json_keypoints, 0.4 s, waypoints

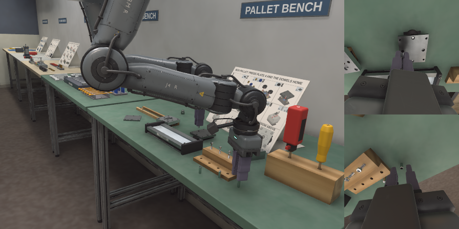R 240 -333 45, 0 0 -100, -40 -92 0, 22. L 403 29 60, 0 1 -100, -26 -97 -1, 7. Base. Camera -308 -756 408, 56 77 -29, 81 -58 4
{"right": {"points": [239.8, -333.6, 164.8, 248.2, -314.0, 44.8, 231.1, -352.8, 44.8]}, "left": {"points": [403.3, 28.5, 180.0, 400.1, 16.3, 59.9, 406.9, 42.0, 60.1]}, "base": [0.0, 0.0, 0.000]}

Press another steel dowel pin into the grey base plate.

{"right": {"points": [239.9, -333.3, 164.8, 248.3, -313.7, 44.8, 231.2, -352.5, 44.8]}, "left": {"points": [402.1, 26.1, 176.1, 399.8, 16.8, 56.0, 404.9, 36.1, 56.1]}, "base": [-0.1, 0.0, 0.000]}
